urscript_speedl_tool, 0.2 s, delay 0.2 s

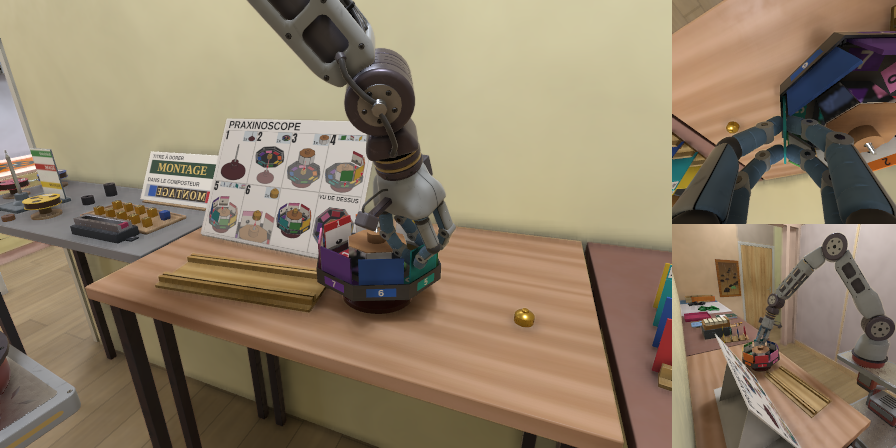R 116 263 535, 27 92 27, -69 -1 72, 0, tips 19 -6 146, 18 8 146, -18 8 146, -18 -6 146. Base. Camera 380, -2 37 93, 100 5 0

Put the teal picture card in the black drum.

speedl(in_tool([0.005, -0.003, 0.010, 0.00, 0.00, 0.00]), a=5)
rq_move(255)
set_thumb([0.000, 0.000, 0.000])
set_index([0.000, 0.000, 0.000])
set_middle([0.000, 0.000, 0.000])
set_ring([0.000, 0.000, 0.000])
set_base([0.000, 0.000, 0.00])
